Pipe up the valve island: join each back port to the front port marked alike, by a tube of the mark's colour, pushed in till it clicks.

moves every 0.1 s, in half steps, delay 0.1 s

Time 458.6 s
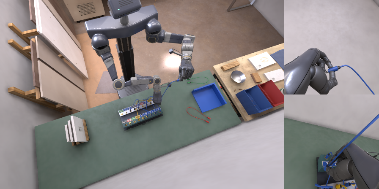C570 R543784336523597491489493401000t515536624i516555625m506544574r490540566l478539559e454739359 L558678336480556420506583556001t518466606i518444608m507454562r490457555l478458551e596715450

Rt500495500i499507500m500500501r500501500
Rt500491501i499512501m500500501r500500501
Rt500491501i499512501
hold
hold
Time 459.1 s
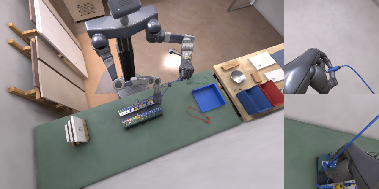C570 R543784336523597491489493401012t515528625i515566626m506544574r490540566l478539559e454739359 L558678336480556420506583556001t518466606i518444608m507454562r490457555l478458551e596715450

Ri500501500
hold
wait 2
R490498501
R482498504
R468500505e483500493
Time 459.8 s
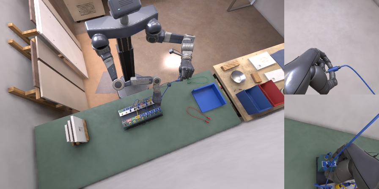C570 R542783336523597491489493401015t515526625i515567626m506544574r490540566l478539559e454739359 L558678336480556420506583556001t518466606i518444608m507454562r490457555l478458551e596715450

R460500505
R463500505
R473502503
R487500502
R495500502
